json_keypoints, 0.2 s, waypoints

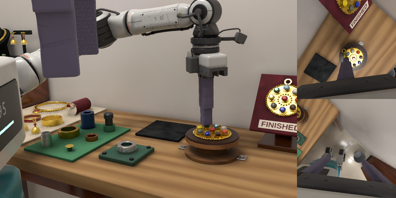R 307 -208 303, 0 0 -100, 0 -100 0, 128. L 532 267 77, 2 0 -100, 21 -98 0, 0. Base. Camera 357 -512 331, 4 97 -24, 100 -5 -3
{"right": {"points": [306.2, -208.5, 423.1, 306.6, -134.3, 303.2, 306.6, -282.3, 303.0]}, "left": {"points": [529.5, 267.1, 196.9, 534.0, 257.3, 77.0, 529.8, 276.9, 76.9]}, "base": [0.0, 0.0, 0.000]}

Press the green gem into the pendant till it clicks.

{"right": {"points": [309.3, -207.9, 422.5, 309.4, -133.8, 302.6, 309.3, -281.8, 302.5]}, "left": {"points": [532.2, 267.5, 181.0, 534.9, 257.8, 61.0, 530.7, 277.4, 61.0]}, "base": [0.0, -0.1, -0.001]}
